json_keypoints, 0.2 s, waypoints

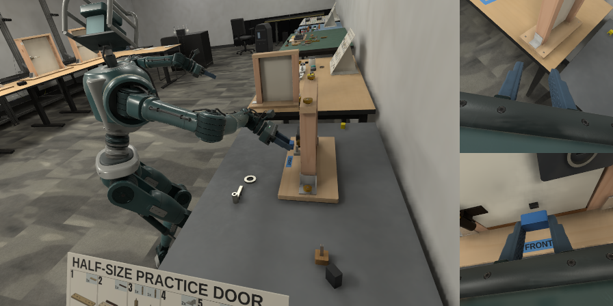R 575 -369 848, 62 -53 -58, -64 -77 2, 35. L 524 305 1031, 82 -8 -57, -10 -100 1, 39. Base. Camera 38 -1207 1378, 28 83 -48, 91 -39 -14
{"right": {"points": [500.3, -306.1, 917.7, 592.3, -348.3, 847.7, 557.2, -390.6, 848.6]}, "left": {"points": [425.8, 314.8, 1099.2, 520.8, 275.4, 1030.7, 526.6, 334.2, 1030.4]}, "base": [0.0, 0.0, 0.000]}

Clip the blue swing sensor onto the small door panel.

{"right": {"points": [508.5, -311.9, 917.9, 597.5, -357.6, 847.8, 568.8, -392.4, 848.6]}, "left": {"points": [425.8, 315.0, 1099.3, 520.8, 275.5, 1030.9, 526.6, 334.3, 1030.5]}, "base": [0.1, 0.0, 0.000]}
